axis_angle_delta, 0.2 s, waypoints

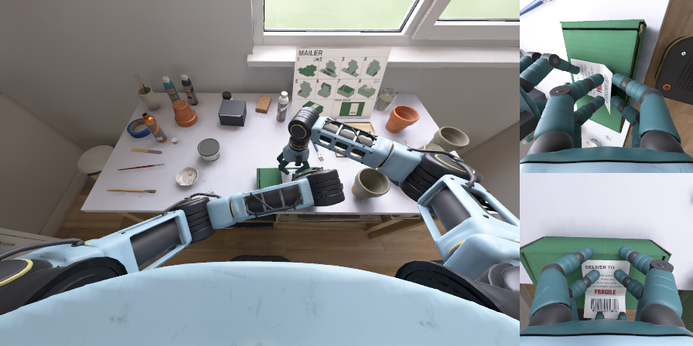R 469 -116 838, -1 -1 -100, 7 -100 0, 33, tips 18 -25 131, 19 25 131, -19 19 128, -19 -18 128. L 372 -129 865, 42 2 -91, -90 -5 -42, 9, tips 18 15 131, 19 -11 130, -19 -10 130, -19 14 131. Base. Head 1 60. Camera 119 0 1396, 51 1 -86, 1 -100 0

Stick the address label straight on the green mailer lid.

right position: 0.1 -0.1 -1.1; rotation: 0.05 -1.00 -0.08 1.1; gripper: 3.3; thumb: 0.0 0.0 0.0; index: 0.0 0.0 0.0; middle: 0.0 1.4 0.5; ring: 0.0 -1.7 0.5
left position: 0.0 -0.1 -0.2; rotation: -0.51 0.86 -0.01 0.1; gripper: 0.9; thumb: 0.0 0.0 0.0; index: 0.0 0.0 0.0; middle: 0.0 0.1 0.0; ring: 0.0 0.0 0.0
base: 0.0 0.0 0.0
